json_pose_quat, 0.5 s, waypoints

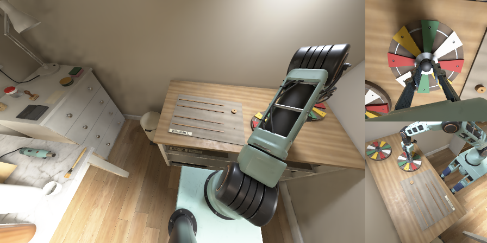R 478 -393 854, 0 1 -100, -35 94 1, 32. Base. Camera -11 145 1507, 53 8 -84, 14 -99 0
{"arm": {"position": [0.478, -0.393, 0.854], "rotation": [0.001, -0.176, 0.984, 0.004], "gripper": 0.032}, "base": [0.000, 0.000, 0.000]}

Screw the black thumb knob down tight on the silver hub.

{"arm": {"position": [0.478, -0.393, 0.855], "rotation": [0.001, -0.171, 0.985, 0.004], "gripper": 0.052}}
